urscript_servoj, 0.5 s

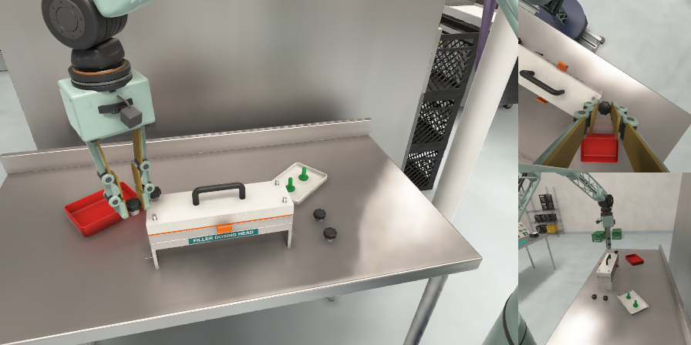R joints 27 37 87 0 57 -141, 775 -379 1040, -1 1 -100, 92 40 0, 30. Torso joints 80. Base. Camera 674 234 1505, -19 -80 -57, -97 23 1
servoj([0.4712, 0.6405, 1.5215, 0.0026, 0.9893, -2.4558])
rq_move(212)
set_torso([0.080])
set_base([0.000, 0.000, 0.0000])

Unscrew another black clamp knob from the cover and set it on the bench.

servoj([0.4246, 0.7914, 1.4309, -0.0014, 0.9227, -1.6383])
rq_move(255)
